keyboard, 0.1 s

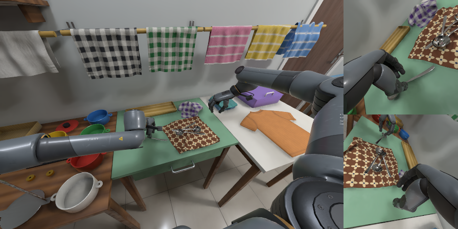R 273 438 560, -7 100 0, -98 -7 20, 30, tips 16 24 124, 26 70 125, 6 70 124, -13 40 67. L -111 479 412, 0 100 1, -5 1 -100, 20, tips 17 -29 123, 25 -65 124, 6 -65 124, -13 -40 67. Base. Head -17 40. Camera 1317, 0 64 77, 100 0 0

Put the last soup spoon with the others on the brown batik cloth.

R> x1 L> a3 f2 w1 x1
